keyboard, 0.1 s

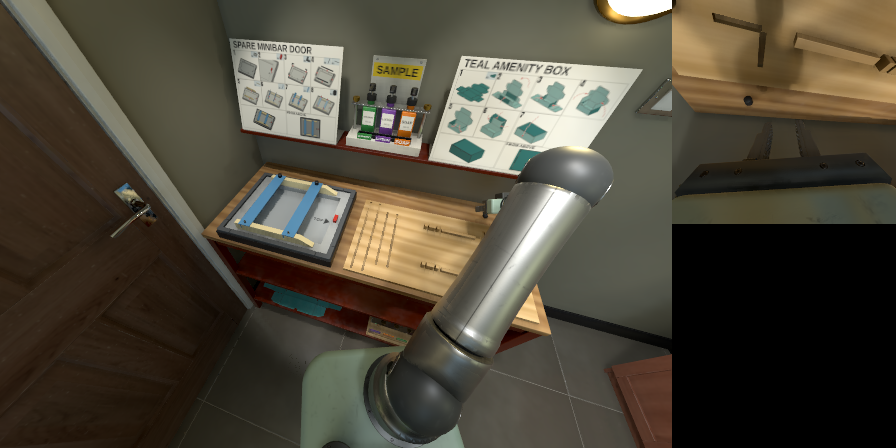R 551 592 588, -1 76 65, -100 0 -1, 32. Base. Camera 696, 0 75 66, 100 0 0

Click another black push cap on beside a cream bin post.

> d18 f7 w10 i1 e1
